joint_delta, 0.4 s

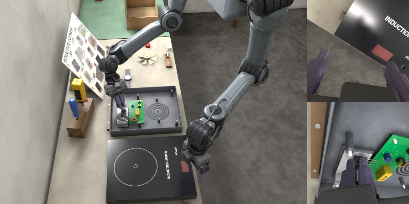R joints 15 -8 12 51 -43 -71 106, 437 -81 826, -12 42 -90, -96 -27 0, 8. L joints -16 -10 32 111 -1 -93 -22, 280 400 935, 0 0 -100, 17 -98 0, 94. Torso joints 647. Base. Camera 596 902 1900, -21 -65 -73, -95 31 0

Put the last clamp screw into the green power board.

R484503469525518505507499
